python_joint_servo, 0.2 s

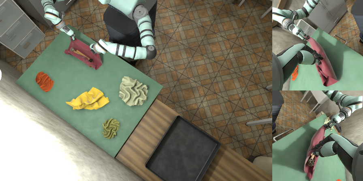R joints 96 64 -39 107 134 -95 2, 556 -101 101, 10 0 -99, 0 100 0, 0, tips 11 36 105, 18 43 106, 1 42 104. L joints 110 74 -61 110 137 -76 -9, 549 102 99, 11 0 -99, -1 100 -1, 0, tips 11 -44 103, 20 -43 106, 3 -38 105. Torso joints 39. Base. Camera 847 667 1245, -20 -15 -97, -57 82 -1
right.servo_j([1.681, 1.118, -0.680, 1.860, 2.334, -1.650, 0.040])
right.gripper.move(0.000)
right.move_thumb(0.011, 0.036, 0.105)
right.move_index(0.018, 0.043, 0.106)
right.move_middle(0.001, 0.042, 0.104)
left.servo_j([1.929, 1.293, -1.066, 1.915, 2.390, -1.329, -0.154])
left.gripper.move(0.000)
left.move_thumb(0.011, -0.044, 0.103)
left.move_index(0.020, -0.043, 0.106)
left.move_middle(0.003, -0.038, 0.105)
torso.move(0.039)
base.move(0.000, 0.000, 0.000)

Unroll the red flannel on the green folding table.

right.servo_j([1.619, 1.153, -0.649, 1.979, 2.255, -1.585, 0.052])
right.move_thumb(0.018, 0.070, 0.084)
right.move_index(0.015, 0.019, 0.093)
right.move_middle(0.004, 0.033, 0.100)
left.servo_j([1.894, 1.338, -1.052, 2.031, 2.301, -1.257, -0.137])
left.move_thumb(0.017, -0.071, 0.085)
left.move_index(0.014, -0.017, 0.091)
left.move_middle(0.005, -0.027, 0.098)
